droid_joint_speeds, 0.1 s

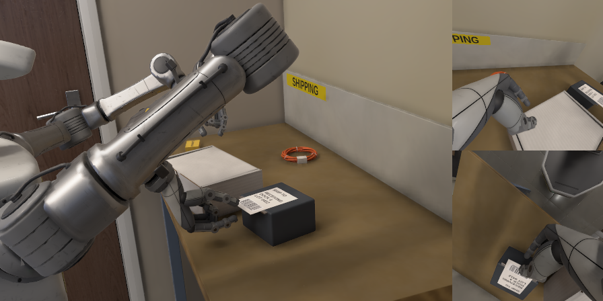R joints 119 44 -97 137 -103 89 136, 457 -144 75, 92 -33 -21, -21 3 -98, 8, tips 16 34 135, 17 68 136, 7 47 80, -11 44 71. L joints 62 60 -34 83 -72 74 -155, 632 168 140, -35 -57 -75, -91 39 13, 15, tips 15 -29 134, 16 -73 136, 7 -47 80, -11 -44 71. Torso joints 549. Base. Camera -45 -881 506, 53 78 -32, 81 -59 -9

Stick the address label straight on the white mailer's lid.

[-0.05, 0.13, -0.04, -0.14, -0.08, -0.06, -0.25, 0.99, 0.003, 0.018, 0.000, 0.010, -0.018, 0.000, 0.000, 0.000, 0.000, 0.000, 0.000, 0.000, 0.00, 0.00, 0.00, 0.00, 0.00, 0.00, 0.00, 0.86, 0.000, 0.000, 0.000, 0.000, 0.000, 0.000, 0.000, 0.000, 0.000, 0.000, 0.000, 0.000, 0.000, 0.000, 0.000, 0.00]
